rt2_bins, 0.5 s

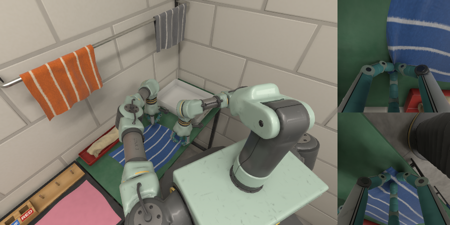R 427 -57 837, 5 10 -99, -68 73 4, 16, tips 0 -16 147, 14 7 147, -14 8 147. L 606 22 836, -10 4 -99, -91 40 10, 1, tips 0 9 143, 7 -3 142, -7 -4 142. Base. Camera -64 210 1625, 64 -27 -72, -42 -91 -3

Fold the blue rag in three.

0 128 128 127 128 128 128 255 128 135 127 123 125 127 132 126 127 128 128 128 128 128 128 207 128 128 128 128 128 128 128 128 128 128 128 128
